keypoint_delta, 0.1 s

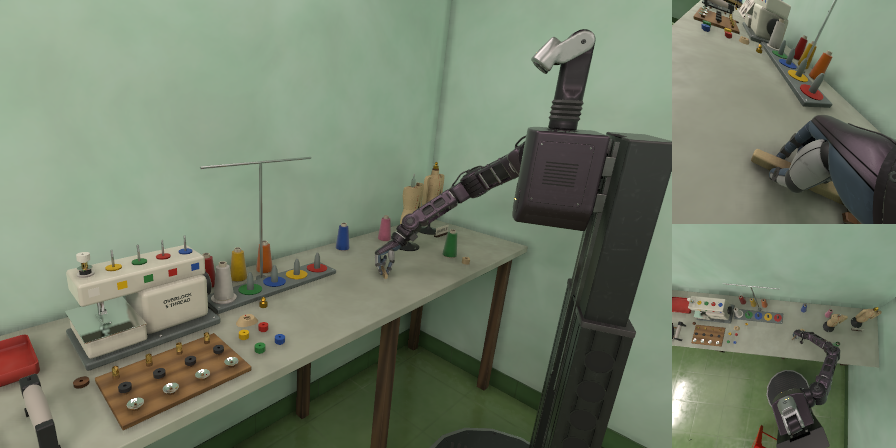R 201 610 1379, 0 95 -30, -100 0 -2, 2, tips 12 28 104, 15 48 106, 5 37 57, -8 34 52, -17 33 47. Base. Camera 625, 1 30 95, 100 -5 0

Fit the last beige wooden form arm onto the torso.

R500500500496500500505500500t502521492i503479490m500500498r499500498l500500499 B500500500
